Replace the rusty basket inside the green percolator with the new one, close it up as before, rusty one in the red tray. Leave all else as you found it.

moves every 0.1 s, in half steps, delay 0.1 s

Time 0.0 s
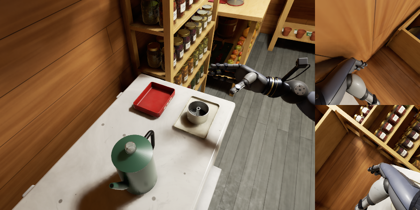C546 R545597367406491468468495595096t515488623i521606624m504606625r487607622l472604602e656628309 L454588227462488592588526540096t515512623i521394624m504394625r487393622l472396602e562634168

hold
R500496500 L500496500e500496500
R500484500e500484500 L500484500e500484500
R500470500e500470500 L500470500e500470500
R500458500e500460502 L500456500e499462504
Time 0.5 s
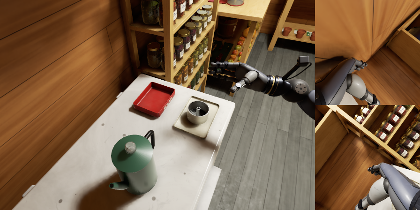C546 R545594367406491468468495595096t515488623i521606624m504606625r487607622l472604602e656626309 L454585227462488592588526540096t515512623i521394624m504394625r487393622l472396602e562632169

R500448500e504454507 L500446500e497464513
R500446500e504454507 L500448500e497462511
R500454500e500458502 L500456500e500458502
R500456500e500458500 L500456500e500458500
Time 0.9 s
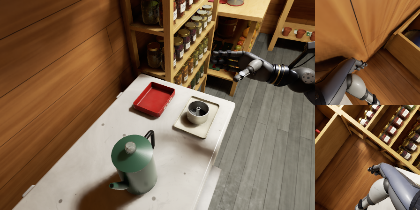C546 R545584367406492468468495595096t515488623i521606624m504606625r487607622l472604602e656617311 L454575227462488592588526540096t515512623i521394624m504394625r487393622l472396602e562625171

R500458500e500458498 L500458500e500458500
R500458500e500458500 L500458500e500458500
R500460500e500458498 L500460500e502458500
R500460500e500458498 L500458500e501456498
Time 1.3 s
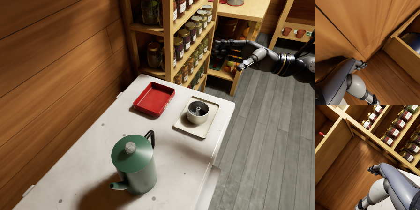C546 R545575367406491468468495595096t515488623i521606624m504606625r487607622l472604602e656608311 L454566227462488592588526540096t515512623i521394624m504394625r487393622l472396602e562616171

R500460500e500458498 L500460500e501454496
R500466500e496460493 L500468500e503450489
R500480500e496472491 L500480500e505460486
hold
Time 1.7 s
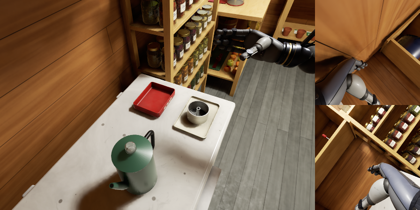C546 R545567367406491468468495595096t515488623i521606624m504606625r487607622l472604602e656599310 L454558227462488592588526540096t515512623i521394624m504394625r487393622l472396602e562606170

hold
hold
R500498500
hold
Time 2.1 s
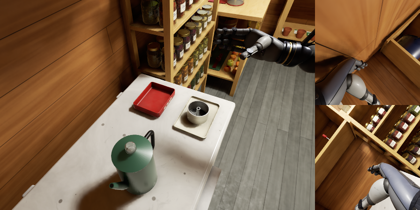C546 R545567367406491468468495595096t515488623i521606624m504606625r487607622l472604602e656598309 L454558227462488592588526540096t515512623i521394624m504394625r487393622l472396602e562603168

R496500501503498495500
R484502504509492486500
R473502508515488476500
R470504511518486471500
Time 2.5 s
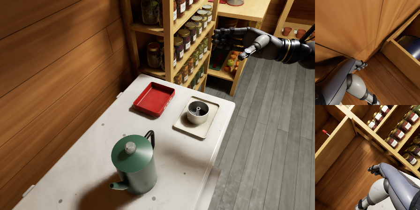C546 R543567367407499464464493593096t515488623i521606624m504606625r487607622l472604602e657597313 L454558227462488592588526540096t515512623i521394624m504394625r487393622l472396602e562604168

R470506511518486471500
R469504507518486471500
R466504506517486469500
R467504508517486469500
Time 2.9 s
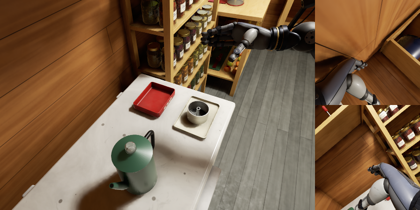C546 R537569369413524456453490588096t515488623i521606624m504606625r487607622l472604602e656593332 L454558227462488592588526540096t515512623i521394624m504394625r487393622l472396602e562604168

R467504510518486471500
R467506508518486471500
R467506508518486471500
R466504506518486471500
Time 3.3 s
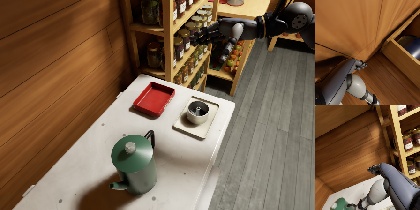C546 R530572371426548452442491581096t515488623i521606624m504606625r487607622l472604602e652586351 L454558227462488592588526540096t515512623i521394624m504394625r487393622l472396602e562604168

R466504506520486471500
R466506506520486471500
R466506506518486471500
R466504506516486472500
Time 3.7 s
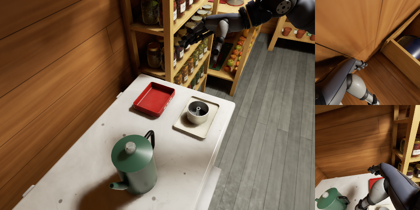C546 R524574372444568453432494573096t515488623i521606624m504606625r487607622l472604602e644573369 L454558227462488592588526540096t515512623i521394624m504394625r487393622l472396602e562604169

R477504506513490478500
R488502503508496490500e483460525
R498500499e498486507
R502498500500500500500e500498500
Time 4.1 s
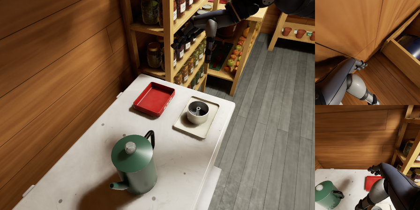C546 R520575373456578456427498569096t515488623i521606624m504606625r487607622l472604602e638559379 L454558227462488592588526540096t515512623i521394624m504394625r487393622l472396602e562604169

hold
hold
hold
Ri501500500r500494501l500499500
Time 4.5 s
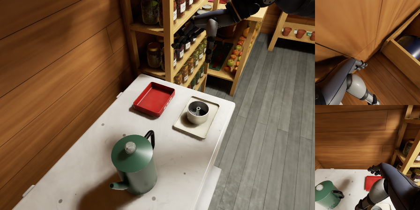C546 R520575373456578456427498569096t515488623i521606624m504606625r487607622l472604602e638559379 L454558227462488592588526540096t515512623i521394624m504394625r487393622l472396602e562603168

Ri502500500m501500500r500467498l502482507
Rm502500500r502438474l505451500
Ri502500500m502500500r502444453l507437475
Rr503468451l505456455 L500500500
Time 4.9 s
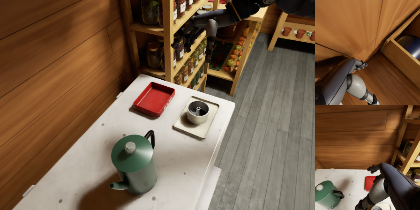C546 R520575373456578456427498569096t515488623i523605624m505606625r487556609l474569608e638559379 L454558227462488592588526540096t515512623i521394624m504394625r487393622l472396602e562603168

Rl503483458
Rr500499490l500499479
Rl501500496
R496502493t500507501i500490501m500492500r500501496l501501498
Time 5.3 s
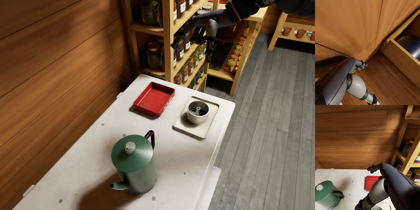C546 R520575373456578456427498569096t515488623i524605624m506606625r490539570l478538562e638559379 L454558227462488592588526540096t515512623i521394624m504394625r487393622l472396602e562603168

R485506479t500512501i500485501m500488500
R468512462501500498500t500512501i500486500m500488500
R451520442t500513500i500489500m500488500l500500499
R440524428503500495500t500513500i500488500m500488500
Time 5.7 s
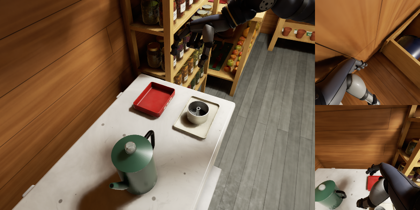C546 R516577367457579456427498569077t515500624i524590625m506594625r490540566l479539560e633561380 L455558227462488592588526540096t515512623i521394624m504394625r487393622l472396602e562603168

R433526419503498495500t500513500i500487500m500488500
R433526419503498497500t500512500i500489500m500488500
R435526419503500497500t500509500i500495500m500490500
R435528419503500495500t500503500i500498500m500495500
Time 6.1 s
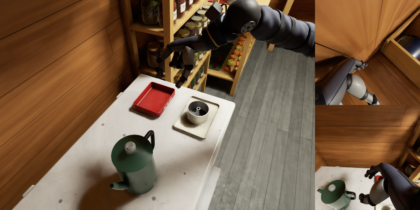C546 R502583351460581458427499568048t515515624i524576625m506579625r490540566l479539560e613576377 L454558227462488592588526540096t515512623i521394624m504394625r487393622l472396602e562603168

R435530419503500495500t500502500i500499500m500497500
R436532421505500497500t500502500i500497500
R436534423503500497500t501511498i499493499m500494498r500501498l500500498
R439538424503498497500t500502500i500499500m500498500r501500500l501500500
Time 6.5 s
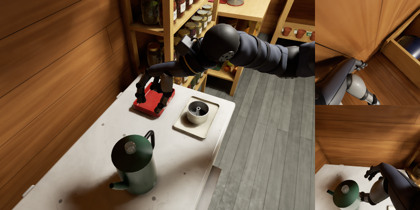C546 R488589334462584460426499568040t515519624i524573625m506575625r490540566l479539560e592586368 L454558227462488592588526540096t515512623i521394624m504394625r487393622l472396602e562603168

R441542428503498495500t500499500i500502500m500501500r500500501
R452544437r500500501l500500501
R467540458501500498500
R485530479i500501500e488508486
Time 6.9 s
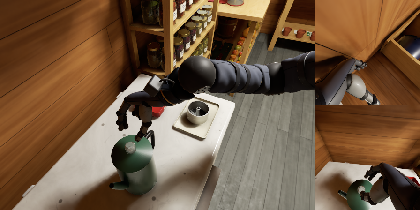C546 R477598319465585461426500567039t515520624i524574625m506574625r490540566l479539560e578592357 L454558227462488592588526540096t515512623i521394624m504394625r487393622l472396602e563603168

R494514493
hold
hold
hold
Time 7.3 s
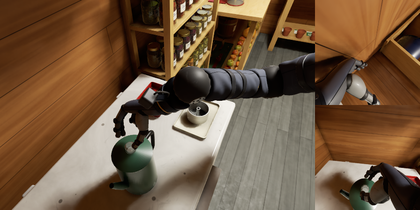C546 R475601318465585461426500567040t515520624i524574625m506575625r490540566l478539560e576593355 L454558227462488592588526540096t515512623i521394624m504394625r487393622l472396602e562604169

R502514501
R505528503
R503532503
R502528501
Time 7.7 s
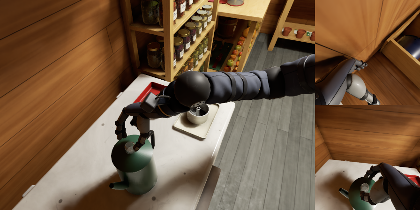C546 R476605318466585461426500567040t515520624i524574625m506575625r490540566l478539560e578594355 L454558227462488592588526540096t515512623i521394624m504394625r487393622l472396602e562604169

R500524500
R500520500
hold
hold
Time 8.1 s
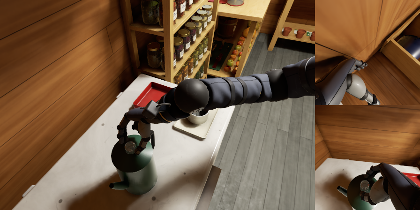C546 R476610318466585461426500567040t515520624i524574625m506575625r490540566l478539560e580595354 L454558227462488592588526540096t515512623i521394624m504394625r487393622l472396602e562604169

R500500502
hold
R500500500t500504500i500496500m500496500
Rt500505500i500495500
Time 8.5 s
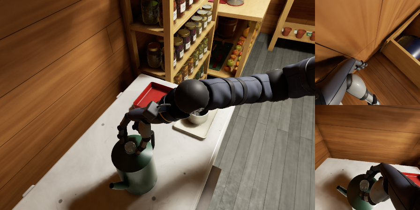C546 R476610318465585461426500567040t515520624i524574625m506575625r490540566l478539560e580595354 L454558227462488592588526540096t515512623i521394624m504394625r487393622l472396602e562604169

R500502498m500495500
R500502500t500504500i500495500m500496500
Rt500498500i500495500m500496500
Rt500498500i500495500m500496500
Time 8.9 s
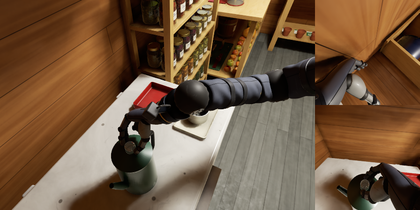C546 R476610318465585461426500567029t515525624i524568625m506569625r490540566l478539560e580595354 L454558227462488592588526540096t515512623i521394624m504394625r487393622l472396602e562604169

Ri500499500m500495500
Ri500501500
Rm500495500
Rm500495500
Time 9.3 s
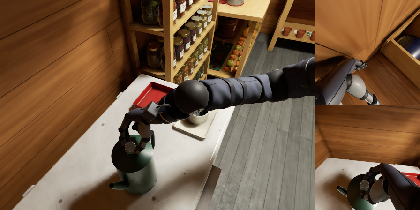C546 R476610318465585461426500567028t515522624i524566625m506564625r490540566l478539560e580595354 L454558227462488592588526540096t515512623i521394624m504394625r487393622l472396602e562604169

Rt500501500i500499500m501500500
Rt500509499i499496499m500498499r500500499l501500499
Rt501517497i499492498m500495497r500500497l501500497
R500498500t501513497i499494498
R500486500r500500497
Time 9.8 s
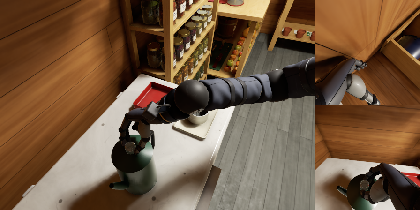C546 R476610318465585461426500567024t515524624i523565625m506563625r490540565l479539558e580595354 L454558227462488592588526540096t515512623i521394624m504394625r487393622l472396602e562604169

R500472500t501512497m500493497r500500497l501500498
R499456506502502500500l501501498
R498450517r500500497l500500498
R491458549500504500500t501514497i499494499m499493497r500500497l500500498e492474529
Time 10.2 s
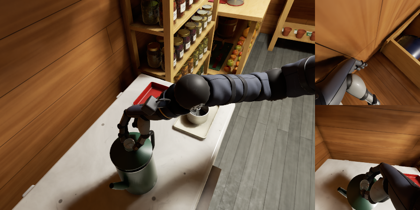C546 R476605319465586462426500567024t515525624i523565625m507562625r490540561l479540555e578594355 L454558227462488592588526540096t515512623i521394624m504394625r487393622l472396602e562604169

R487474581500506500500t501516496i499493498m499492496l500500498e505470538
R484488603500508500500t502518495i499492498m499491496r500501497l500501498e513472538
R481496608500508500500i499491497l500501498
R482500603500510500500t502519495i499490497m500490496
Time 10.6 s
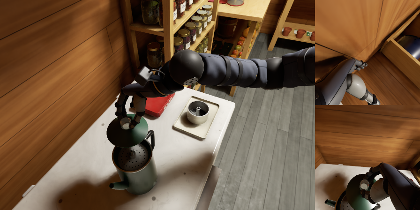C546 R473599334464586464429500570023t515525624i523565625m506562624r490540558l479540553e578589361 L454558227462488592588526540096t515512623i521394624m504394625r487393622l472396602e562604168

R484502594500510502500r500501499l500501499
R487522575500510502500
R491548558500510500500
R495580538500510500500r499501499
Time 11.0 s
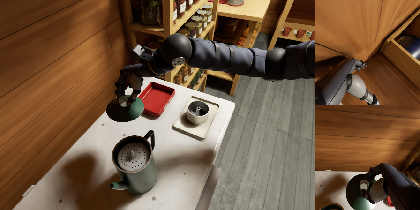C546 R469601354461586466434500575023t515526624i524564625m506562625r490541557l478541551e580585365 L454558227462488592588526540096t515512623i521394624m504394625r487393622l472396602e562604168

R496598526500510500500
R499610515500512500500e514530474
R500610510500512502500e509530471
R501610504500510502500e506532466
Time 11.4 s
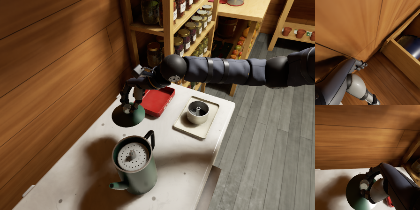C546 R468620360459586468440501580023t515526624i524564625m506562625r490542556l478542551e583590362 L454558227462488592588526540096t515512623i521394624m504394625r487393622l472396602e562604168

R500606502502508500500e500528465
R500590500
R500568500500502500500
R500546500
